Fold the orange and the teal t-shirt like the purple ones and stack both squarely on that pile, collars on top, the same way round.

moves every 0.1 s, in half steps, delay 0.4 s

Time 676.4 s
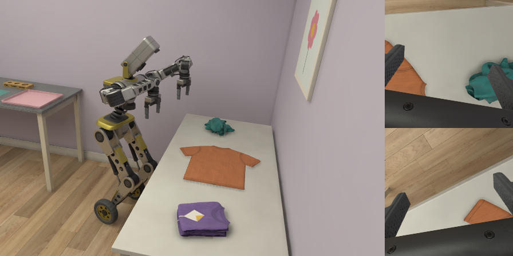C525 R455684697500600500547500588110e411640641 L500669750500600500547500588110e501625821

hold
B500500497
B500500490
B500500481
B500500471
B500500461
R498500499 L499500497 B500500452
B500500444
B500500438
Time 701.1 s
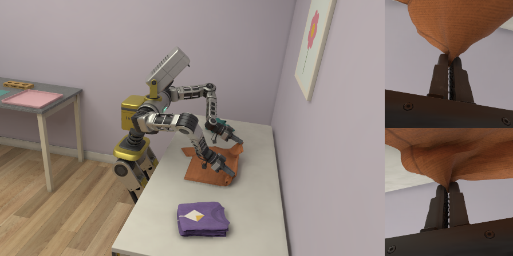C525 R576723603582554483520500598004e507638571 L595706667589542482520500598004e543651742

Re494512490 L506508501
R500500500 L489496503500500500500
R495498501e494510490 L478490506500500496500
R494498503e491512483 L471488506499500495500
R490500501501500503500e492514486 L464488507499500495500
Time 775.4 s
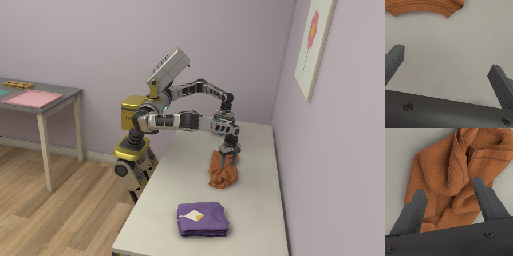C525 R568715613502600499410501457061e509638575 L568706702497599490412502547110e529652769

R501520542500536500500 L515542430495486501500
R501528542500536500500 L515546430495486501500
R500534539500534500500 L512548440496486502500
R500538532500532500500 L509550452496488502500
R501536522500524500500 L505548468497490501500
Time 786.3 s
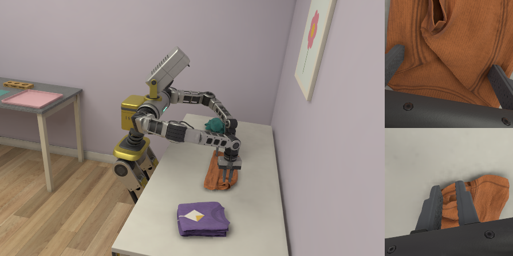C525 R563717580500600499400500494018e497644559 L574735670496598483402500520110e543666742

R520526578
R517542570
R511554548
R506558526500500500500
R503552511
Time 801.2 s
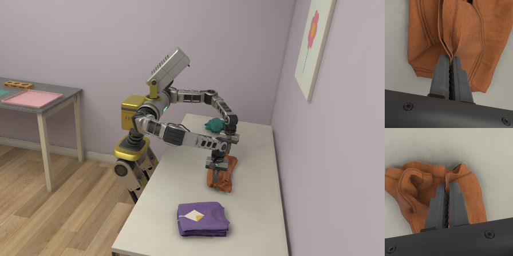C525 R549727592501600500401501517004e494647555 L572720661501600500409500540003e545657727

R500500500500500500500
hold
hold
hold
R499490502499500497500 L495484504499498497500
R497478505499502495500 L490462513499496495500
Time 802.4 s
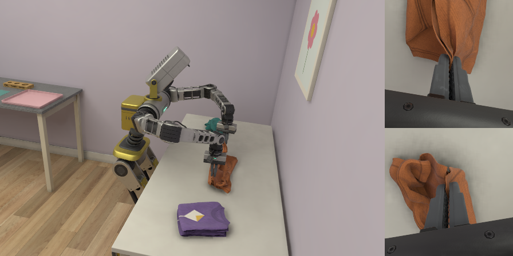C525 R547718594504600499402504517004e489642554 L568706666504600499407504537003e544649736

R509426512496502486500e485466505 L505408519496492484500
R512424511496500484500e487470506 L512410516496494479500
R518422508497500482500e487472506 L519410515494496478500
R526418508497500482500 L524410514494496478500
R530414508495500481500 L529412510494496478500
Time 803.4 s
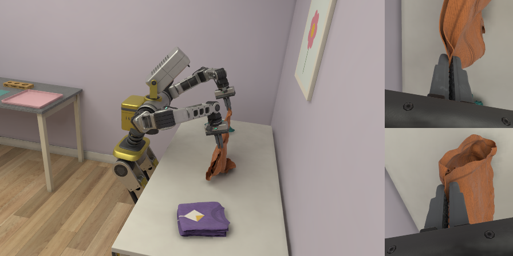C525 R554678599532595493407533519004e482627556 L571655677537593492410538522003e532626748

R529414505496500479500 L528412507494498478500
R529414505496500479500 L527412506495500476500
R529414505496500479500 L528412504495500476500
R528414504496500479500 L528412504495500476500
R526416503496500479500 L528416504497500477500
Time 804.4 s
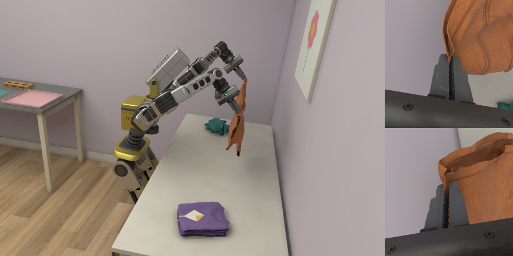C525 R570630602564576487426566515004e483613567 L587608680571569486433573514003e525612743

hold
hold
hold
hold
hold
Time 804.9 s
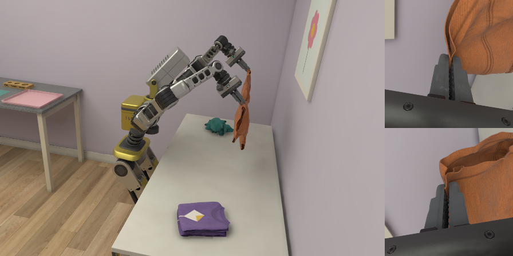C525 R573620603570570485432572514004e482610570 L590598681577562484440579512003e523609740

hold
hold
hold
hold
hold
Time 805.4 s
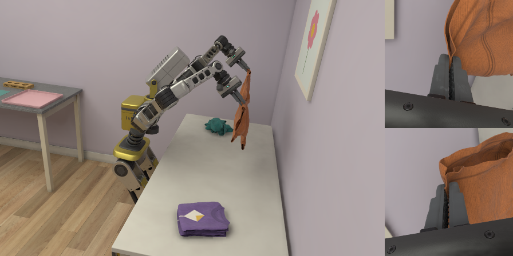C525 R573621603570570485432572514004e482610570 L590598681577562484440579513003e523609740

hold
hold
hold
hold
hold
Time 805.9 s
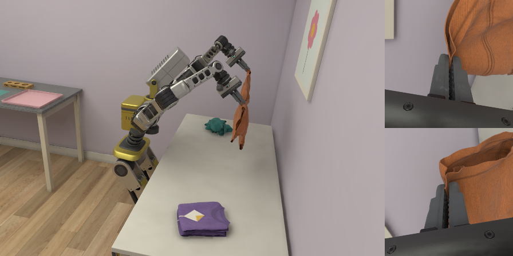C525 R573621603570570485432572514004e482610570 L590598681577562484440579513003e523609740

hold
hold
hold
hold
hold
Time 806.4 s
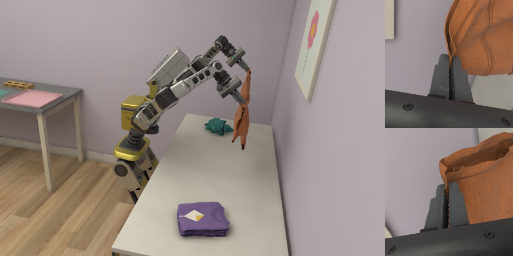C525 R573621603570570485432572514004e482610570 L590598681577562484440579512003e523609740

hold
R511500497499500497500 L513500498499500497500
R525502493500500496500 L525502496
R542504492500500493500 L541504493499500495500
R555504488498500492500 L552504491499500490500
R564506486497500489500 L563504488498500487500
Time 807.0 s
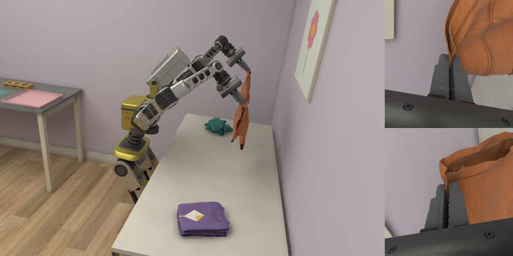C525 R573621603570570485432572514004e482610570 L590598681577562484440579512003e523609740

R571506485497500489500 L571504488498500487500
R573506485497500489500 L574504487498500487500
R572506484498500487500 L572506486498498487500
R566506485498500487500 L565504487497498489500
R558504487499500490500 L557502489497500489500
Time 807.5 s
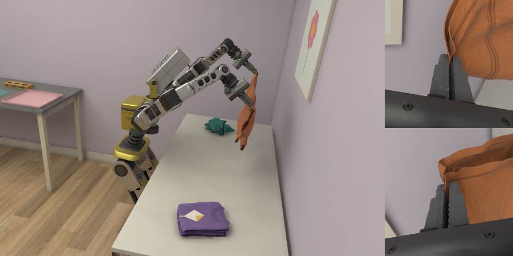C525 R585622600574565485436576513004e488612572 L602599679581557484445582512003e526612736

R543502490500500493500 L542502494499500490500
R528502495499500495500 L529502498499500495500
R508510498498500499500 L508510498
R491522499501500503500 L491520499499500502500
R477534503501500505500 L478532506501500505500
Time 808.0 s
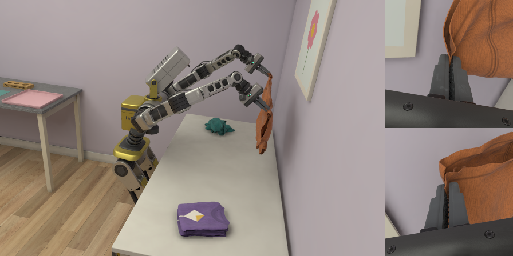C525 R604624596580558484444582512004e498616577 L620600675586548483453588509003e531615726

R466544506502500508500e481498477 L468542507502500508500
R456550509504500514500 L456550509502500513500e498504547
R443552511503500518500 L445552512503500518500e491500548
R436550511502500520500 L435548513504500521500
R433548512502500520500 L433548512504500521500
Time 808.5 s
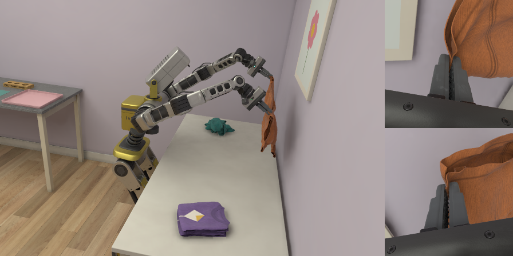C525 R605628596580558484444582512004e499618576 L621605675586548483453588509003e532617729

R436550511504500521500 L436548511502500520500
R437552512504500521500 L437550512504500521500
R439554513504500521500 L437554512504500521500
R440556512504502521500 L438554511504500521500
R440558512503500523500 L440556512504500521500
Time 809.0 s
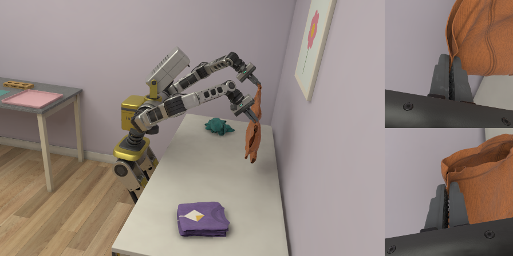C525 R590642599570569486432572514004e492618569 L606618678578561484441580512003e530619741

R440558512505500524500 L443556511505500524500
R441556510506500522500 L443556511505500524500
R443558511504500521500e489506487 L441556510504500521500
R442558513503500523500 L440558512504500521500
R442556513503500523500 L442558513503500523500
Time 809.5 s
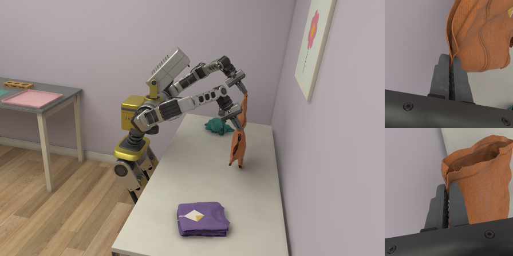C525 R573657602556582488420557516004e487621563 L589633681566574487427567514003e529621750

R441558510504500521500 L443556511503500523500
R441558510504500521500 L441556510504500521500
R443556511503500518500 L441556510504500521500
R443556511503500515500 L443556511504500521500
R443556511503500515500 L443556511505500519500e495512516
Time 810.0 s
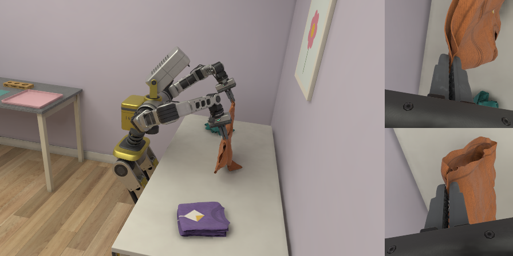C525 R557672606538592492410539519004e485623559 L573649685549586490415550517003e529626756

R443556511504500514500 L443556511503500518500e495512516
R445554512504500514500 L443554511503500518500e498516515
R445554512502500513500 L443556511504500521500e500516512
R443558511502500513500 L443556511504500521500
R443556511504500514500e500512496 L443556511503502518500
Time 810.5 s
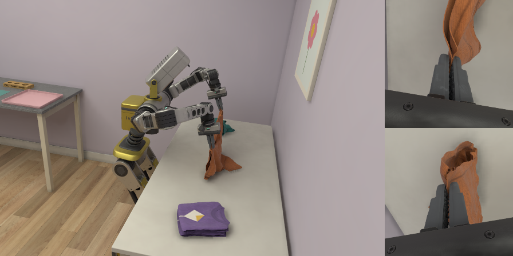C525 R541688609523597495405524520004e483628556 L557664687532594494407533518003e528630760

R444556509503500515500 L443556511503502518500
R446554510502500513500 L445554512503500518500
R450550510503500511500 L450550510503500518500
R458542508503500511500 L457542507503500515500
R469532505e509502505 L469532505501500510500
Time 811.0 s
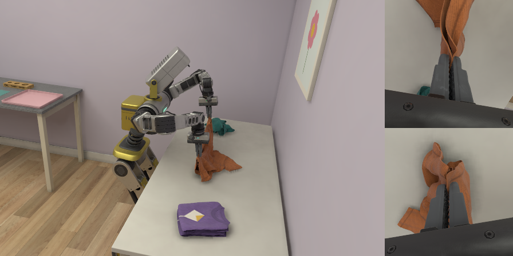C525 R526704612512599498403512520004e483633553 L542680691516599497403516520003e528635764

R479522504500500504500e507488508 L479522504500500507500
R487510502500500504500e505490507 L489512503
hold
L500498500502500501500
hold
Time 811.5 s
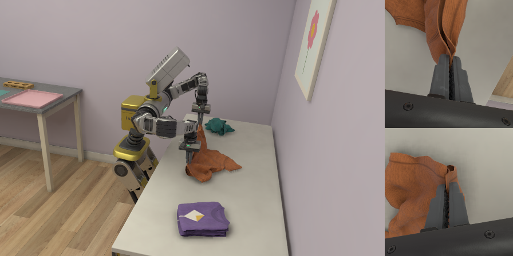C525 R514716615502600500402502520004e485637553 L529692693502600499402502520003e529640766

hold
hold
hold
hold
R504486505501496498500 L502500504500500500540
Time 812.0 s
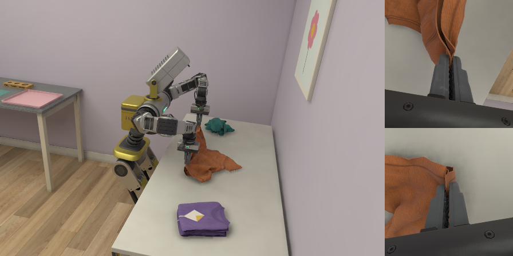C525 R512717615500600500402500520004e485635554 L528693694500600500402500520003e529641766

R509470512502492497500 L506498510500500500540
R514448520501488494500 L510494519500500500540
R520432525502484492500 L513492526500500500527
R524424530503484490500 L514492531498502499500
R527422534505484487500 L516490537497502498500
R530420540507484483500e493464517 L518488545493504496500
R532418544508484482500e493462519 L519486550490508494500
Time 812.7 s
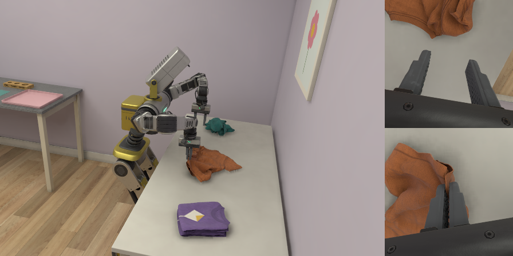C525 R515709618504600501401504513004e485633554 L529693696500600500402500520062e528641768

R534414549509484480500 L522484559487510495500
R537414551510484478500 L524482562487510495500
R539412552510484478500 L525480565490508494500
R538412554510484478500 L524480567490508494500
R538412554510484478500 L524480562487510495500
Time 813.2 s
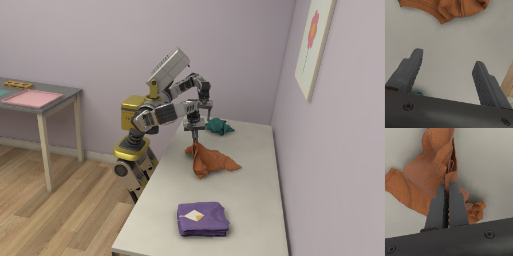C525 R523687628518598508402518499004e483623558 L534689708503600493403504524066e518646780

R537412551512484479500 L523480557487510495500
R535410548510484478500 L522480550488510493500
R532410544511484476500e499478522 L523482541487508495500
R532410541511486476500 L520484533486508496500
R531410539511486476500 L522484526485508498500
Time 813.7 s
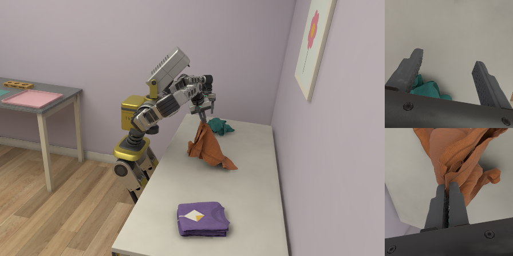C525 R533662643535591521408538487004e485616565 L541684726506598480406513532066e500653792

R527410537511486476500 L522484522485510498500
R527414534511486476500 L520484518485508498500
R522430526508488482500 L516486512487506499500
R515452518507492488500 L512492507491504499500
R507476508504496493500
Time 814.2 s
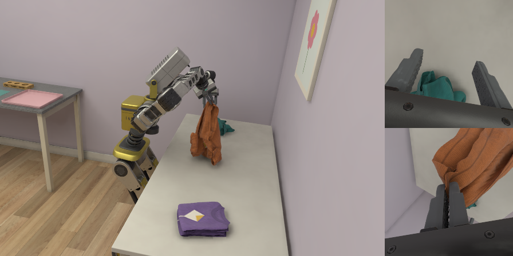C525 R542638654549580535421558480004e486611571 L547679735507594466409521537066e492657795

hold
L500500500500500500500
hold
hold
hold
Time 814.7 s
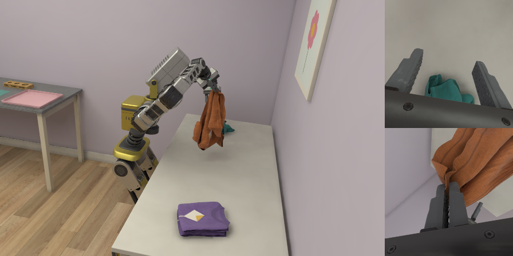C525 R546624660555571544430568478004e487609574 L550677738506591458411524539066e491657795

hold
hold
hold
hold
hold
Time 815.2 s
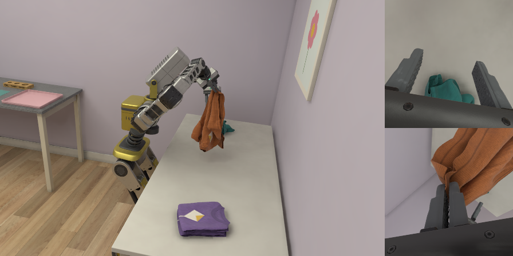C525 R546624659555571544430568478004e487609574 L550677738506591458411524539066e491657795

hold
hold
hold
hold
hold
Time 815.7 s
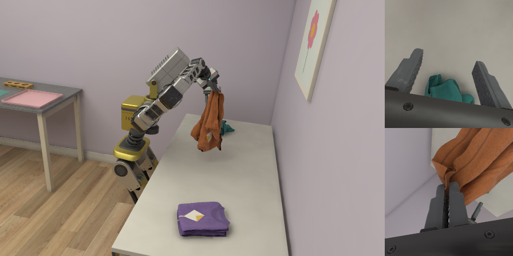C525 R546624659555571544430568478004e487609574 L550677738506591458411524539066e491657795

hold
hold
hold
hold
hold
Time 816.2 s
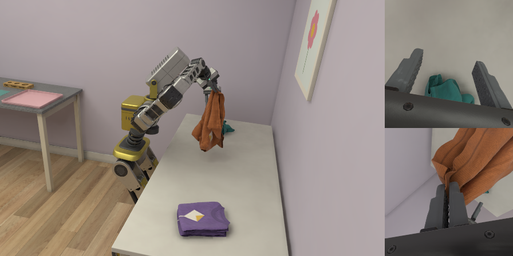C525 R546624659555571544430568478004e487609574 L550677738506591458411524539066e491657795

hold
hold
hold
hold
hold
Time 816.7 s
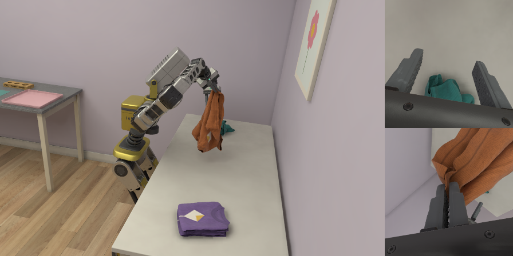C525 R546624659555571544430568478004e487609574 L550677738506591458411524539066e491657795

hold
hold
hold
hold
hold
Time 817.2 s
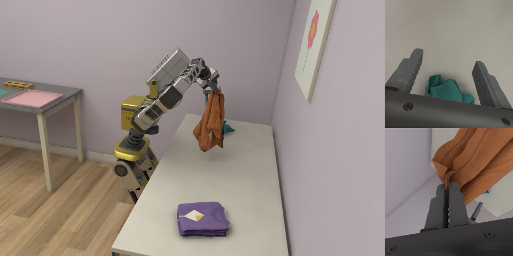C525 R546624659555571544430568478004e487609574 L550677738506591458411524539066e491657795

hold
hold
hold
hold
hold
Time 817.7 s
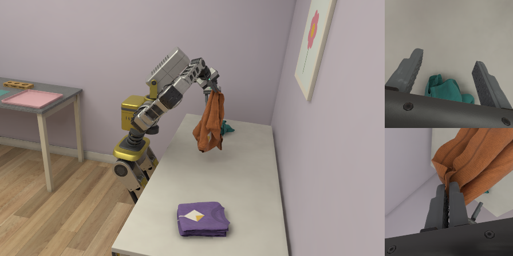C525 R546624659555571544430568478004e487609574 L550677738506591458411524539066e491657795

hold
hold
hold
hold
hold
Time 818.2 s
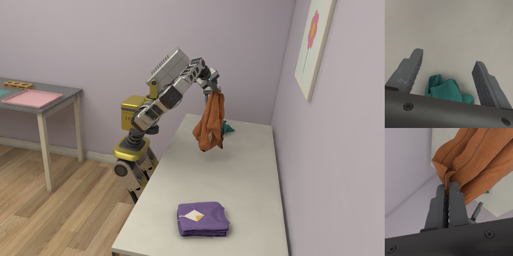C525 R546624659555571544430568478004e487609574 L550677738506591458411524539066e491657795

hold
hold
hold
R514500492499504497500
R531500483499512497500
